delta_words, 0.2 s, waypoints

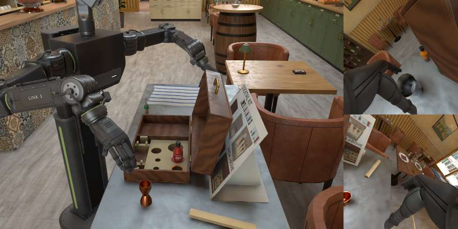R -141 438 615, 0 100 0, 83 0 -56, 81, tips 13 -10 103, 18 89 104, 3 90 105, -11 90 102, -24 88 86. L 184 529 1346, -7 100 -2, -97 -6 22, 81, tips 12 10 103, 20 -86 105, 6 -90 106, -8 -34 55, -18 -32 50. Base. Camera 694, 0 45 89, 100 1 0

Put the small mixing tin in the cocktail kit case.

R right 0 L right 30 down 15 away 9 tipaway 1 ccw 7 tipright 4t500500500i500497499m500500500r500500500l500500500 B500500500
